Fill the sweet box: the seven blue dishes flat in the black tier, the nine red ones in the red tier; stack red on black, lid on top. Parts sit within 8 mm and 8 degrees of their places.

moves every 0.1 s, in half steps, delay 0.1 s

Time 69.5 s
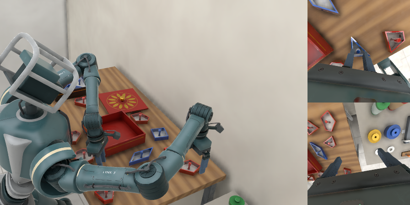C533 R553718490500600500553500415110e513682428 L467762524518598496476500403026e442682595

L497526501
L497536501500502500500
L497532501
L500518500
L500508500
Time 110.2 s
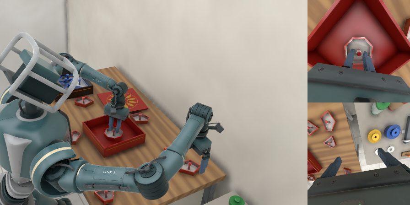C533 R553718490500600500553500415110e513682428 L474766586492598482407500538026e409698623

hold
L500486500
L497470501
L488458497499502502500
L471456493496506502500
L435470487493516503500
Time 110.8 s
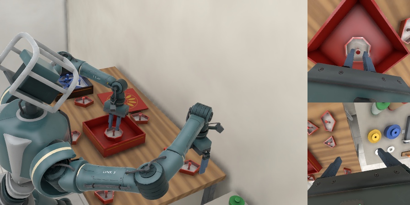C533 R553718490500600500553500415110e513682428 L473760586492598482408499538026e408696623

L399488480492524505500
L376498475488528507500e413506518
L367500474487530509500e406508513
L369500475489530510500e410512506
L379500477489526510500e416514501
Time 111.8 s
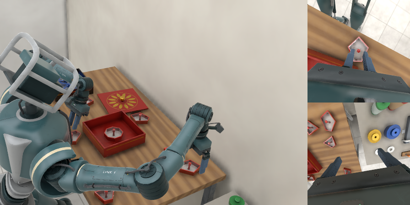C533 R553718490500600500553500415110e513682428 L426757577475593474428500570026e373699627

L500520500
L500512500
hold
hold
L500506500
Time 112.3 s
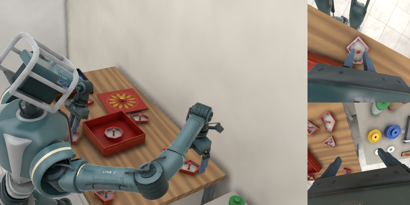C533 R553718490500600500553500415110e513682428 L425761577474593475428499570026e374700627

L500516500
L500530500
L498538499498500499500
L498532499
L500520500
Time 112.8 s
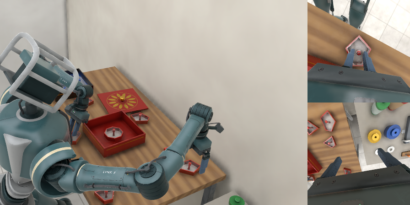C533 R553718490500600500553500415110e513682428 L425767576474593474428500570026e375702627

L502508501
L500502500
hold
L500500500500500500474
hold
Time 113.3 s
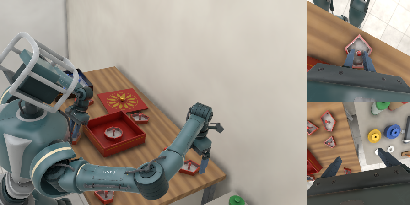C533 R553718490500600500553500415110e513682428 L425769576475593474428500570024e375703627

hold
hold
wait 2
L500488500
L500470500
L500438500
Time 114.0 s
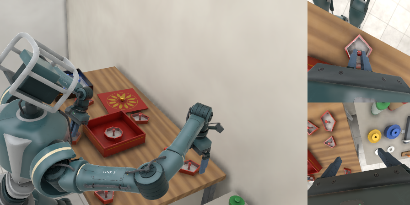C533 R553718490500600500553500415110e513682428 L425768576475593474428500570013e375703627

L501412498e492470497
L513412494500496500500e509462497
L533430490500490500500
L570460481500482500500
L604486472500472500500
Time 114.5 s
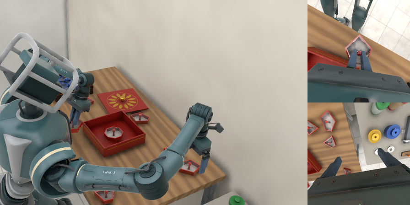C533 R552718490500600500553500415110e513682428 L428749575476593473426500567013e376696627

L624500466500466500500
L628500464498464499500
L622500466498466499500e598486477
L604502472499472497500e581484474
L574502481501480498500e552490481
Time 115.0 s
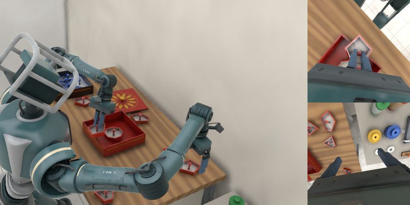C533 R553718490500600500553500415110e513682428 L459747567484593467410499543013e404691623

L540502490501488498500
L514510497
L503518499
L499522502
L499518502
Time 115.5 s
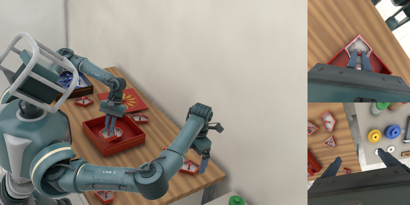C533 R553718490500600500553500415110e513682428 L470749564488593466406500534013e412691621

L499512502
hold
hold
hold
L501502498
L502508497
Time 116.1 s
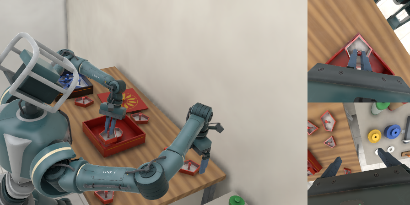C533 R553718490500600500553500415110e513682428 L470752564488593466406500534013e412692621

L500522496
L499534497
L501540498
L502540501
L500534500
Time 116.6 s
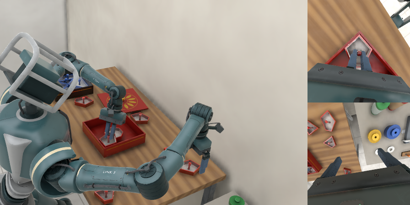C533 R553718490500600500553500415110e513682428 L470760563488593466406500534013e414695621

L498526499
L499518497
L499510497
L500506500
L500504500
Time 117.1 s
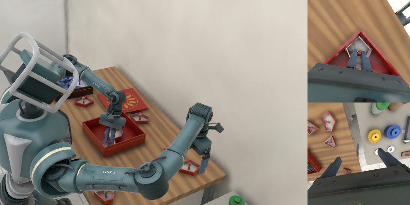C533 R553718490500600500553500415110e513682428 L470765563488593466406500534013e414698621

hold
hold
L500500500500498500513
hold
hold
